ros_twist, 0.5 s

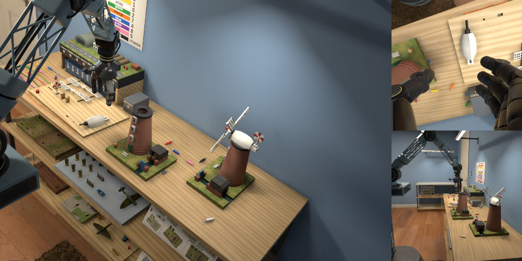R 709 205 206, 1 3 -100, 35 93 3, 79, tips 0 -53 176, 30 50 178, 0 49 178, -30 50 178. Base. Camera -250 -865 1106, 70 41 -58, 60 -78 18

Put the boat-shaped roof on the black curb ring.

twist: {linear: {x: -0.012, y: 0.090, z: -0.179}, angular: {x: 0.00, y: 0.00, z: 0.36}}
gripper: {position: 0.079}
thumb: {thumb_x: 0.000, thumb_y: 0.000, thumb_z: 0.000}
index: {index_x: 0.000, index_y: 0.000, index_z: 0.000}
middle: {middle_x: 0.000, middle_y: 0.000, middle_z: 0.000}
ring: {ring_x: 0.000, ring_y: 0.000, ring_z: 0.000}
cmd_vel: {linear: {x: 0.000, y: 0.000}, angular: {z: 0.000}}
